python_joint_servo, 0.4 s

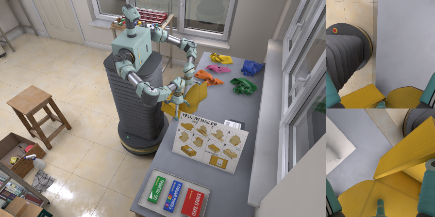R joints 90 38 -110 115 108 -95 -2, 432 -204 875, 0 -14 -99, -34 93 -13, 142, tips 0 -105 130, 88 45 139, -91 52 132. L joints 65 25 -89 105 112 -127 -22, 412 138 805, -7 25 -96, 85 52 8, 142, tips 0 110 127, 94 -55 129, -106 -59 117. Torso joints 386. Base. Camera 752 -1170 2036, -27 61 -75, 93 37 -3
right.servo_j([1.576, 0.672, -1.922, 2.012, 1.889, -1.664, -0.040])
right.gripper.move(0.142)
right.move_thumb(0.000, -0.105, 0.130)
right.move_index(0.088, 0.045, 0.139)
right.move_middle(-0.091, 0.052, 0.132)
left.servo_j([1.133, 0.445, -1.558, 1.835, 1.950, -2.212, -0.390])
left.gripper.move(0.142)
left.move_thumb(0.000, 0.110, 0.127)
left.move_index(0.094, -0.055, 0.129)
left.move_middle(-0.106, -0.059, 0.117)
torso.move(0.386)
base.move(0.000, 0.000, 0.000)

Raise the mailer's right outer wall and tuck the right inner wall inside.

right.servo_j([1.596, 0.686, -1.914, 2.010, 1.953, -1.685, -0.127])
right.move_index(0.110, 0.042, 0.113)
right.move_middle(-0.094, 0.054, 0.129)
left.servo_j([1.167, 0.454, -1.579, 1.837, 1.972, -2.220, -0.319])
left.move_index(0.095, -0.055, 0.128)
left.move_middle(-0.103, -0.046, 0.123)
